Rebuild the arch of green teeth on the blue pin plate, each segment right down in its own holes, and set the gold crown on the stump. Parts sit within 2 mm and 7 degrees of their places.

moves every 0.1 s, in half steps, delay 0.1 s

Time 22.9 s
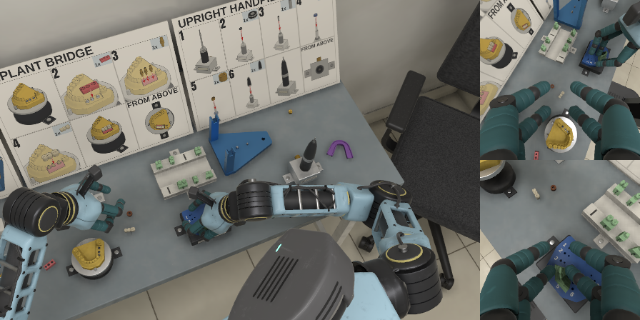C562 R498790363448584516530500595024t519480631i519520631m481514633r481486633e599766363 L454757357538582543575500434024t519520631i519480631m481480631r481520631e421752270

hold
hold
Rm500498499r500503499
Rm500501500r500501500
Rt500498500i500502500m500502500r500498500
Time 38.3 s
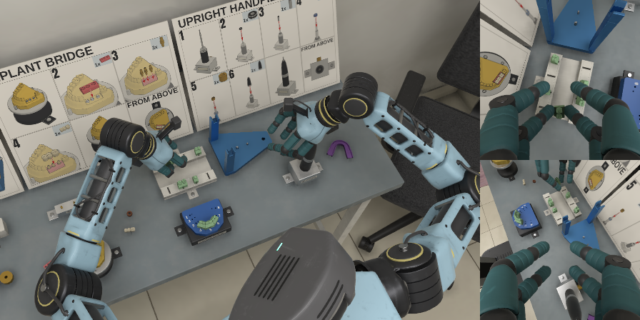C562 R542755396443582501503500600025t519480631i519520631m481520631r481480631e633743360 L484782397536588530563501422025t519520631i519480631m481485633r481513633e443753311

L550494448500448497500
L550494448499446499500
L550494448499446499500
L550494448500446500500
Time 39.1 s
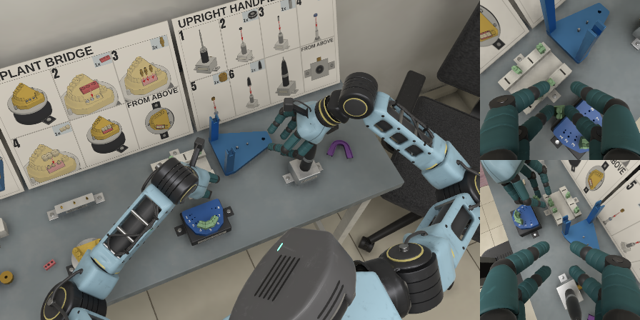C562 R542755396443582501503500600025t519480631i519520631m481520631r481480631e633743360 L499781382514588545595500469025t519520631i519480631m481485633r481513633e444762304

L547494448501448499500
L545500451501452499500
L539508459500458500500e538514512
L527518470500470500500
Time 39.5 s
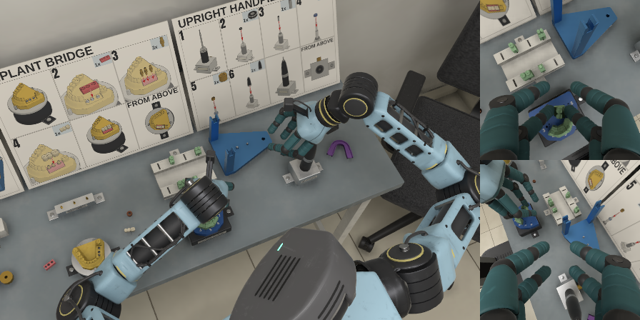C562 R542755396443582501503500600025t519480631i519520631m481520631r481480631e633743360 L506780375502588548600500495025t519520631i519480631m481485633r481513633e450766306

L515526481
L505522490
hold
hold
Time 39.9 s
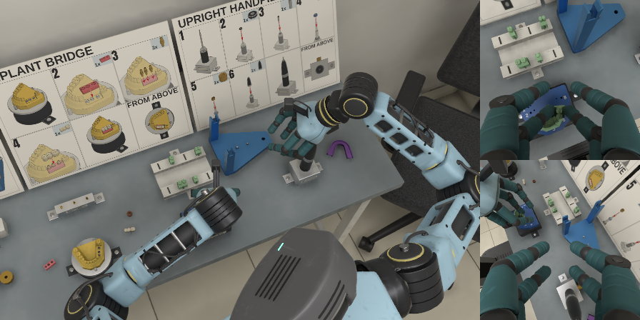C562 R542755396443582501503500600025t519480631i519520631m481520631r481480631e633743360 L508784372497588547600500505025t519520631i519480631m481485633r481513633e453768306

hold
hold
L500502497
L500506497
L500512497
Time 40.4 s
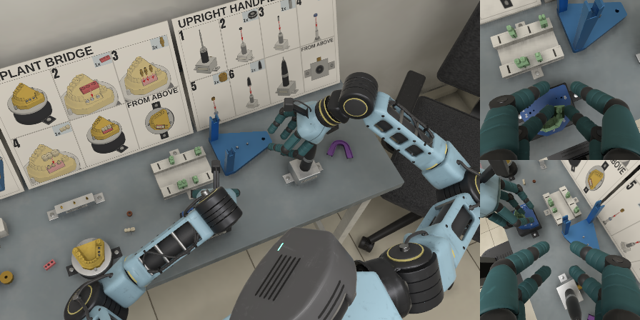C562 R542755396443582501503500600025t519480631i519520631m481520631r481480631e633743360 L508784372497588547600500505025t519520631i519480631m481485633r481513633e453768306

L500518497
L499518496
L500516494
L499512496
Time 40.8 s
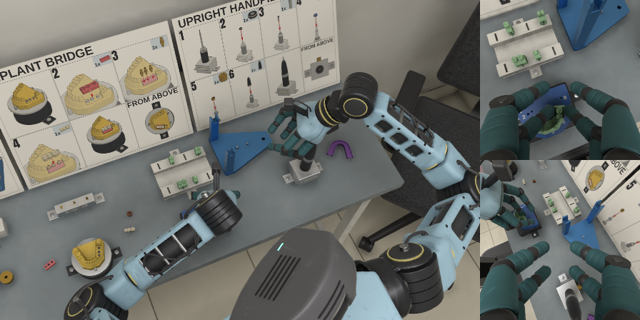C562 R542755396443582501503500600025t519480631i519520631m481520631r481480631e633743360 L508787372497588547600500505025t519520631i519480631m481485633r481513633e453769305

L500512497
L500512497
L500512497
L499512496
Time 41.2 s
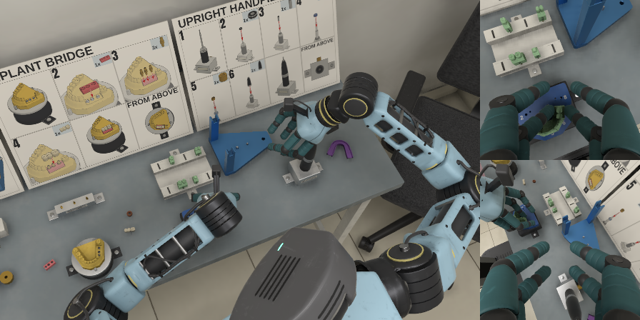C562 R542755396443582501503500600025t519480631i519520631m481520631r481480631e633743360 L508789372497588547600500505025t519520631i519480631m481485633r481513633e453769304

L499510496
hold
hold
hold
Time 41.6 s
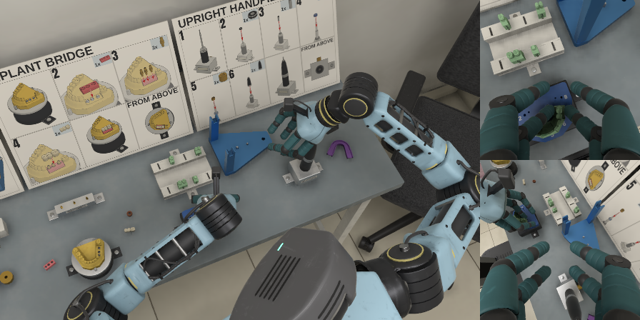C562 R542755396443582501503500600025t519480631i519520631m481520631r481480631e633743360 L508790372497588547600500505025t519520631i519480631m481485633r481513633e453770303

hold
L499500499
Lm500503499r500497499
Lm500499500r500499500
Lt500502500i500498500m500498500r500502500
Lm500497500r500504500
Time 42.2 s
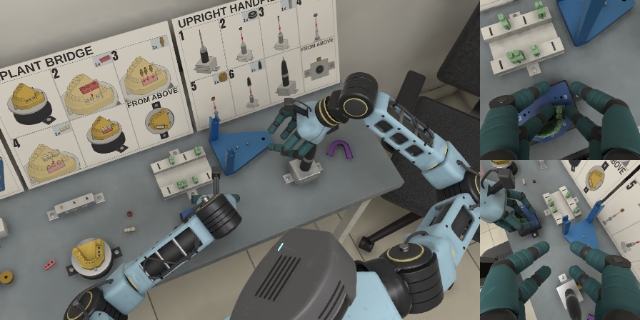C562 R542755396443582501503500600025t519480631i519520631m481520631r481480631e633743360 L508790372497588547600500505025t519520631i519480631m481485633r481513633e453770303

L499498499t500499500i500501500
L499490499i500501500
L499478499m500498500
L497462500500502500500m500494499r500506499
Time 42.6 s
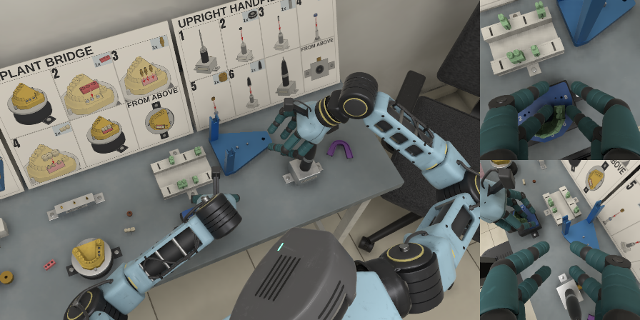C562 R542755396443582501503500600025t519480631i519520631m481520631r481480631e633743360 L508790372497588547600500505025t519521631i519479631m481483633r481516633e453770303

L494458505500512500500m500496499
L488468514501524499500m500498499r500503499e477480508
L481482520501536499500
L476492524503546497500m500501499r500499499
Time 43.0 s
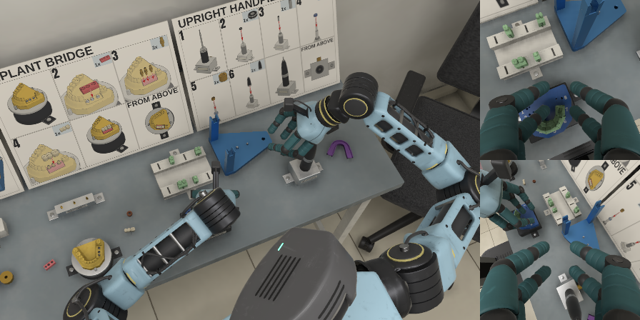C562 R542755396443582501503500600025t519480631i519520631m481520631r481480631e633743360 L508785373500588547600500500024t519520631i519479631m481479632r481521632e452768305

L472496526503550497500
L472498529503552497500
L472500529503552497500
L472502529504552499500
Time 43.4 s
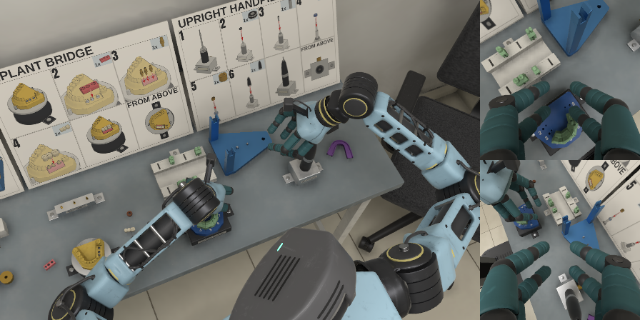C562 R542755396443582501503500600025t519480631i519520631m481520631r481480631e633743360 L505784377512588547597499476024t519520631i519479631m481480631r481520631e446765303

L472502529503552497500
L471500527504552496500
L471500527504552496500
L472500526504552496500
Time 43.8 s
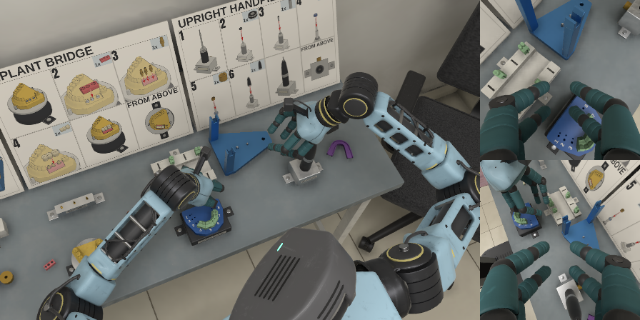C562 R542755396443582501503500600025t519480631i519520631m481520631r481480631e633743360 L501785382525587542587499450024t519520631i519479631m481480631r481520631e442763302

L472500526504552499500
L472500526504552499500
L472500526504552499500
L471500527503552497500
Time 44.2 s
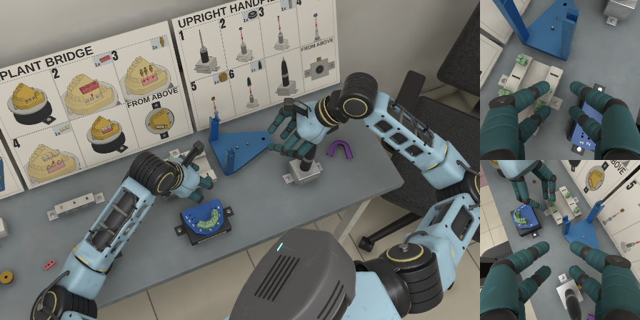C562 R542755396443582501503500600025t519480631i519520631m481520631r481480631e633743360 L497785386537586535570499428024t519520631i519479631m481480631r481520631e440760303

L472506526503550497500
L475518520503544497500
L481532515503532500500
L490546507503520500500
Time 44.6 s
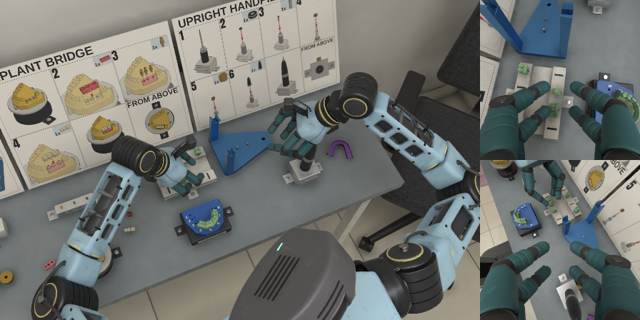C562 R542755396443582501503500600025t519480631i519520631m481520631r481480631e633743360 L493786390546585525548499413024t519520631i519479631m481480631r481520631e441757306

L494550503
L499544499e503508497
L497532497
hold
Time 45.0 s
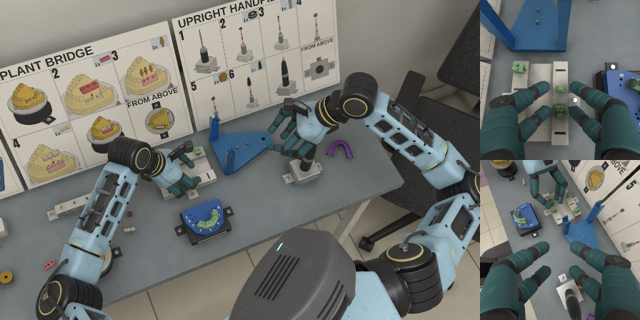C562 R542755396443582501503500600025t519480631i519520631m481520631r481480631e633743360 L492793391549585521540500409024t519520631i519479631m481480631r481520631e443758307

hold
L500502497
hold
hold
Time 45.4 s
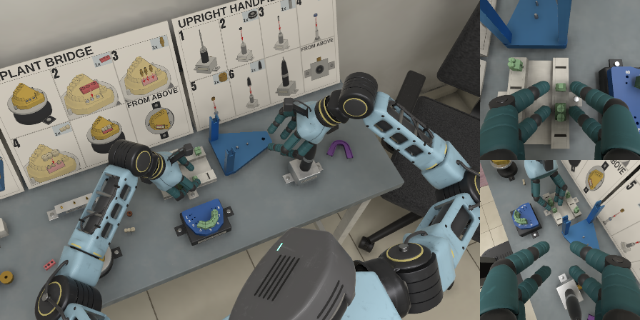C562 R542755396443582501503500600025t519480631i519520631m481520631r481480631e633743360 L491795391548585522541500409024t519520631i519479631m481480631r481520631e442759306

hold
Lm500503501r500497501
hold
Lm500503501r500497501
Lm500503501r500497501
Lm500504500r500496500
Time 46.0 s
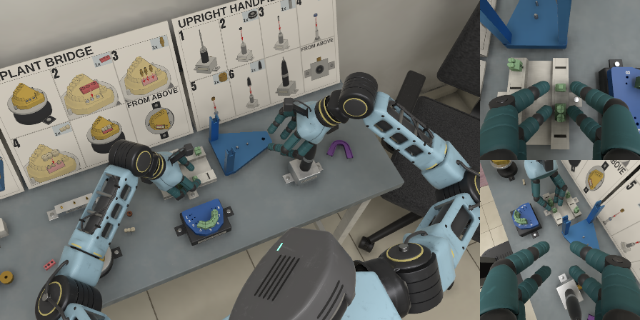C562 R542755396443582501503500600025t519480631i519520631m481520631r481480631e633743360 L491795391548585522541500409024t519520631i519479631m481482632r481518632e442759306

Lm500505500r500495500
Lm500505499r500495499
Lm500506499r500494499
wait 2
L500490497
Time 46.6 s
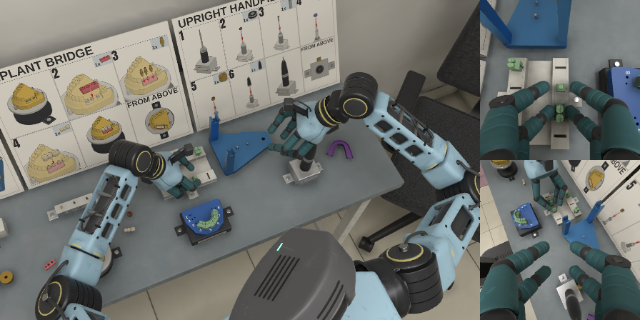C562 R542755396443582501503500600025t519480631i519520631m481520631r481480631e633743360 L491795391548585522541500409024t519520631i519479631m481486633r481514633e442759306

L500478497m500506498
L500452497
L500430497500498500500
L505428493500488500500
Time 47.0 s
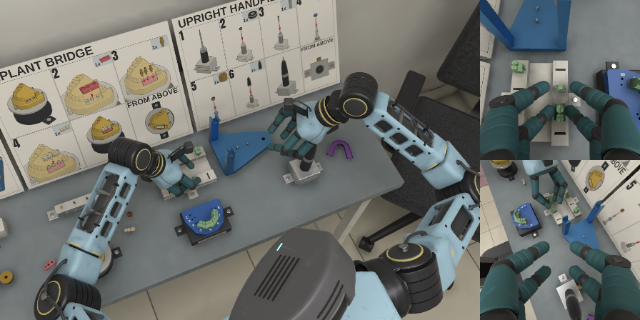C562 R542755396443582501503500600025t519480631i519520631m481520631r481480631e633743360 L492792391548585522541500409024t519520631i519479631m481486633r481514633e442758306

L510440491500476500500
L516462485500464500500
L521478481500454500500
L524488478500450500500
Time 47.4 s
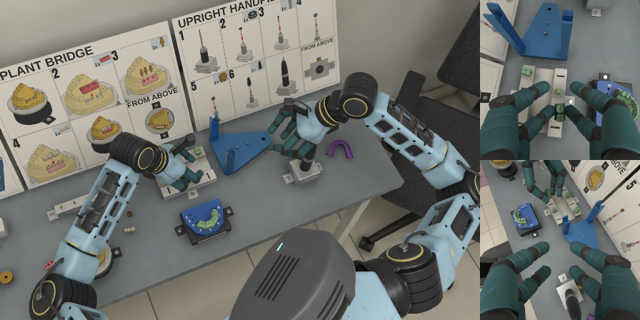C562 R542755396443582501503500600025t519480631i519520631m481520631r481480631e633743360 L493783390545585528552500414024t519520631i519479631m481486633r481514633e440756306

L524492478500448497500
L524492478500448497500
L522494477501448499500
L522494477500448500500
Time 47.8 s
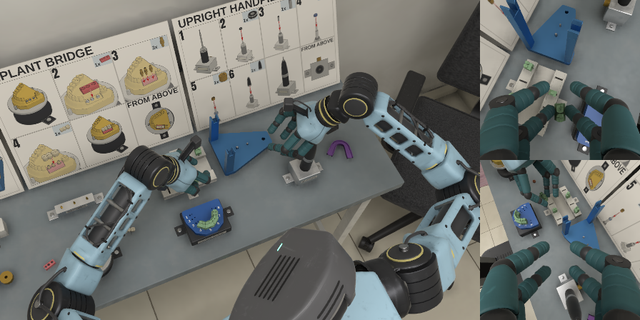C562 R542755396443582501503500600025t519480631i519520631m481520631r481480631e633743360 L496782387536585539573500432024t519520631i519479631m481486633r481514633e439759303

L524494476500446500500
L524494476500446500500
L525494477500446500500
L524494476500446500500
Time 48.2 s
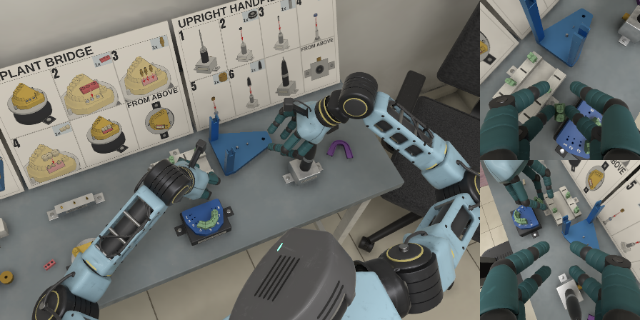C562 R542755396443582501503500600025t519480631i519520631m481520631r481480631e633743360 L500781384522585548591500458024t519520631i519479631m481486633r481514633e442762303

L522494477500446500500e528510515
L522494477500446500500e530508518
L522494477500446500500
L524494476500446500500
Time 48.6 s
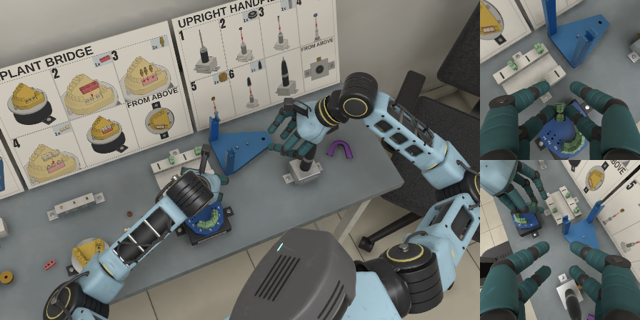C562 R542755396443582501503500600025t519480631i519520631m481520631r481480631e633743360 L503780381510585552598500482024t519520631i519479631m481486633r481514633e445763304

L522494474500448500500
L521500475501452501500
L516508479501458501500
L512520484500470500500
